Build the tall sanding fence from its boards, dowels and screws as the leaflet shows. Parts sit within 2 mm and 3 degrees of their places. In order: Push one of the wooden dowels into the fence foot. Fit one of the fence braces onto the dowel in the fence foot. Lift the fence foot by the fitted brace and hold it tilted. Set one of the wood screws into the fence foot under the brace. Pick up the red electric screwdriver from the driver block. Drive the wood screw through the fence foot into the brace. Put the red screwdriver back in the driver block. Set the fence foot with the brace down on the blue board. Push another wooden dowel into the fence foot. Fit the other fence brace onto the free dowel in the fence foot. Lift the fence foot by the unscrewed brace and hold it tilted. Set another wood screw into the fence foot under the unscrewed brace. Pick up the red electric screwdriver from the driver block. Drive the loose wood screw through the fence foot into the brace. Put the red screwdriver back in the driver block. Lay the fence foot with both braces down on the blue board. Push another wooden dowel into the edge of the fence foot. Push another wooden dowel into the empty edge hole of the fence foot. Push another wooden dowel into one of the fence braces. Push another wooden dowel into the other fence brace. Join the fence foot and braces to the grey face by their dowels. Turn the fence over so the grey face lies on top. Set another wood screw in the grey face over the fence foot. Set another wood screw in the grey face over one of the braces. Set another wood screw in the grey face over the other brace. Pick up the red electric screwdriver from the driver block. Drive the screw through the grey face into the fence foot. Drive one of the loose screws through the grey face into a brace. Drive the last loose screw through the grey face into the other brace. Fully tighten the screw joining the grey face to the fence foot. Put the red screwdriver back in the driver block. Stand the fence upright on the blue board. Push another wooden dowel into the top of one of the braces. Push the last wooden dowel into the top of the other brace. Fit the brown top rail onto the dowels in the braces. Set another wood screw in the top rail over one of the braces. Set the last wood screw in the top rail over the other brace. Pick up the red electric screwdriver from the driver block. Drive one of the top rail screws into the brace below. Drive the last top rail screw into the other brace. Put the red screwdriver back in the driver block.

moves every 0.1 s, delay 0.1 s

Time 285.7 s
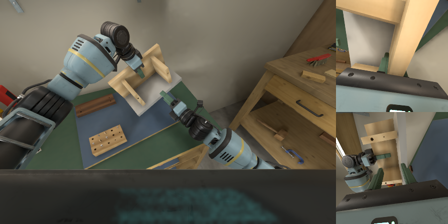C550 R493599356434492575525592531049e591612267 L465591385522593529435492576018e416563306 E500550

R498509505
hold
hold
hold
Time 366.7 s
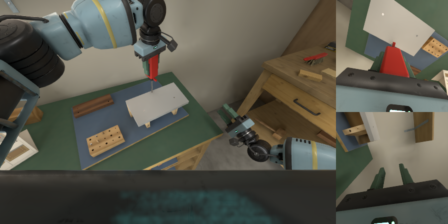C550 R561607345449481584509402484040e635569261 L481574369492599514433505426042e430529309 E500550

L499508501
L499509501
L499511502
L499511502
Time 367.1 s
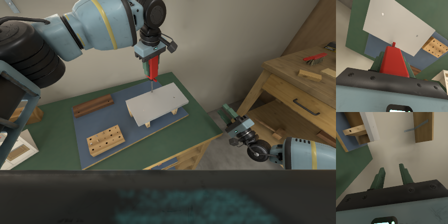C550 R561607345449481584509402484040e635569261 L481575369492599514433506426042e430529310 E500550

L499512502
hold
L499513502
hold
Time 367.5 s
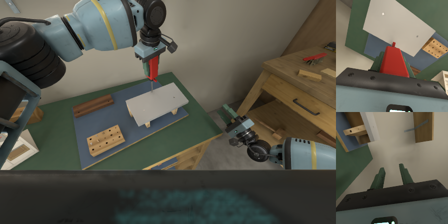C550 R561607345449482584509402484040e635569262 L481575370492599515434506425042e430529310 E500550

L499514502
hold
hold
L499514503
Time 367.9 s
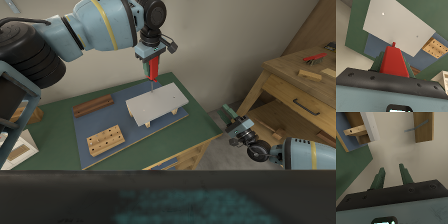C550 R561607345449482584509402484040e635569262 L481575370492599515434506425042e430529310 E500550

hold
L499515503
hold
hold
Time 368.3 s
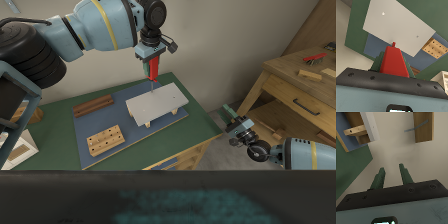C550 R561607345449481584509402484040e635569262 L481576370492599514435506424042e430530310 E500550

L498516503
hold
hold
L499507501
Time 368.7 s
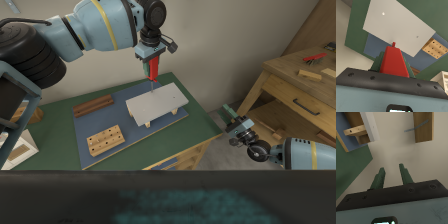C550 R561607345449481584509402484040e635569262 L481576370492599514435506424042e430530311 E500550

L500496500
L501480498
L502466495e505480495
L503471494
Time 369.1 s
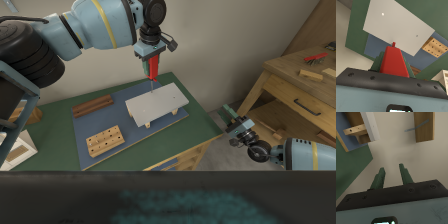C550 R561607344449482584509402484040e636569260 L481572368492599513433505426042e430528309 E500550

L502488497
hold
hold
hold
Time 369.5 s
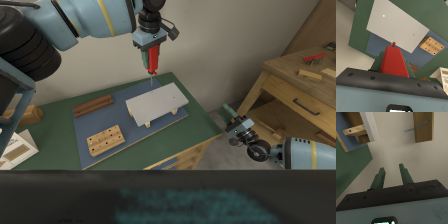C550 R561607345449481584509402484040e635569261 L482565368492599514433505426042e431524309 E500550

hold
L500500499
hold
hold
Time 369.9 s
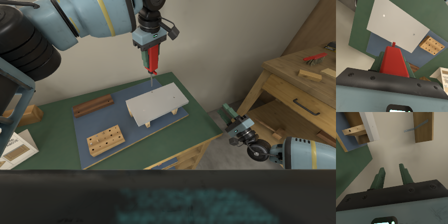C550 R561607345449481584509402483040e635569261 L482565368492599514433505426042e431524309 E500550

hold
R480504498 L482501490
R460508497499499500500 L463502481499500500500
R450509496 L452502478
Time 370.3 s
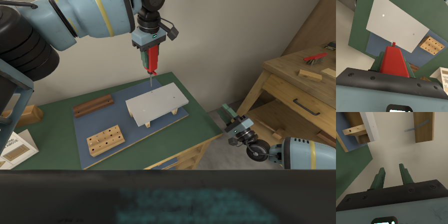C550 R558607345449481584509402484040e634570262 L479565366492599514433505426042e427524308 E500550

R451508496499499499503 L452502477e448501486
R453509495e476521521 L455502477e451501483
R454509496e473521521 L457501477e454503481
R453508497e471521520 L456500477e456504478
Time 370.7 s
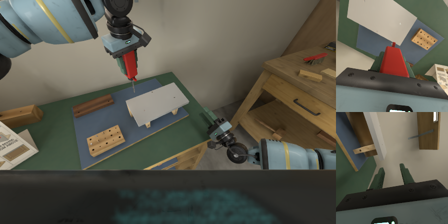C550 R537611343448483583508401485043e625580270 L460566356492599514433505426042e405525302 E500550

R452509496499499500500 L454501477e458504476
R452509495 L455501477e460505474
R454508496499499500503 L456501478499500500500e463506472
R454507499 L456500478e465506470
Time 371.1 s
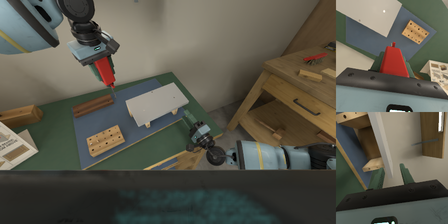C550 R517614341447483583508401485043e612589278 L441566346492599514433505426042e387527292 E500550

R458506502499500499500 L459500479e469506470
R473505502499500499500 L474501486e481505481
R490501502 L490500495e493501492
L500500500
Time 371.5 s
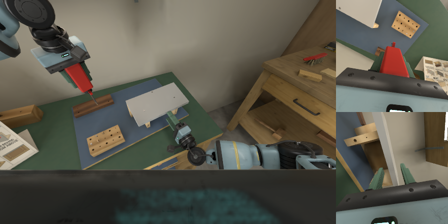C550 R500617342446484583507401486046e599595284 L425566338493599514433505426042e374529281 E500550

hold
hold
hold
hold
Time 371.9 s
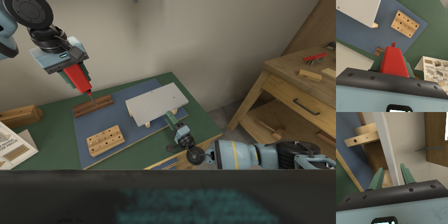C550 R499617342446484583508401486046e598595284 L424567338492599513433505426042e374529280 E500550

hold
hold
hold
hold
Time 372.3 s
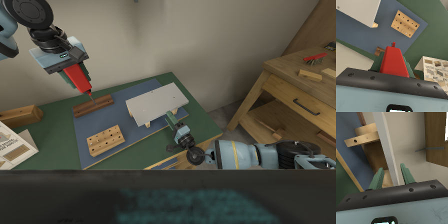C550 R499617342446484583508401486046e598595284 L424567338492599513433505426042e374529280 E500550

L500498500
hold
hold
hold
R491500512500501501500
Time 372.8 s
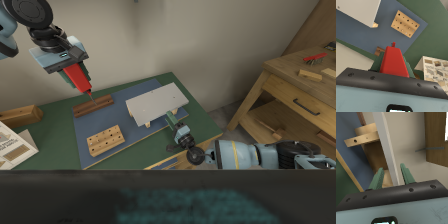C550 R499617342446484583508401486046e598595284 L424566338492599513433505426042e374529281 E500550

R483499524501502502500
R481497528501502501500
R483496526 L500500500500500499500
R484495525
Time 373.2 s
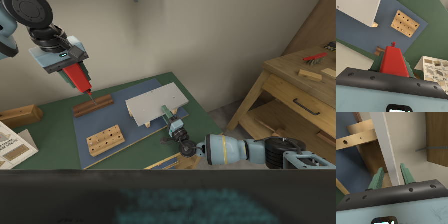C550 R493616352448482584509402485046e591596287 L424566338492599513433505426042e374529280 E500550

R485494525
R488495521
R491497514
R495499507
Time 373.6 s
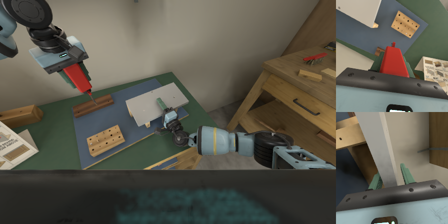C550 R487614362448483584508402485046e583595291 L424566338493599513433505426042e374529280 E500550

hold
hold
R500500500500500500460
R500500500500500500460
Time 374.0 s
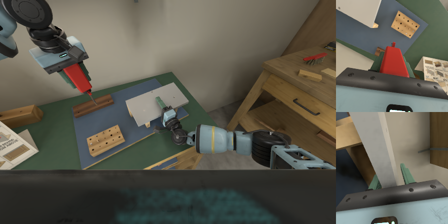C550 R486614363448483584508402485046e581594292 L424566338493599513433505426042e374529280 E500550

R500500500500500500460
hold
hold
hold
